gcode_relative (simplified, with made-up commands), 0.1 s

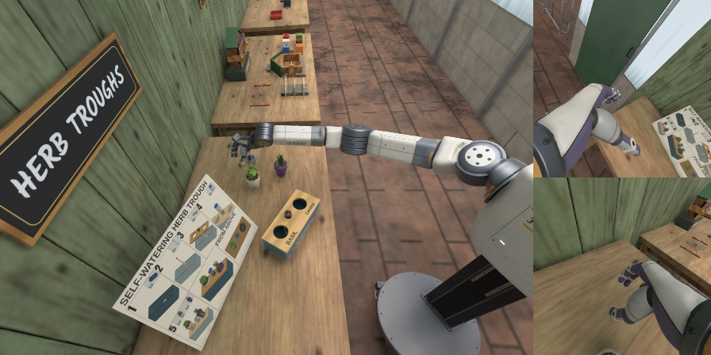R 584 -801 80, 42 2 -91, 5 -100 0, 54, tips 15 13 125, 24 81 125, 6 81 126, -9 40 66, -22 39 59. L 559 158 314, 51 -77 -39, -80 -59 11, 96, tips 15 12 123, 21 -106 124, 4 -106 125, -13 -107 122, -28 -104 102. Camera 724 -16 859, -20 -62 -76, -91 40 -8

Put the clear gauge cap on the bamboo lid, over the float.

T1 G91 G1 X-3.1 Y-1.5 Z1.5 A-0.1 B1.5 C2.2 S47.9
T1 M100 (thumb) 0.0 2.4 -0.5
T1 M100 (index) 0.0 -1.0 0.0
T1 M100 (middle) 0.0 -1.6 0.0
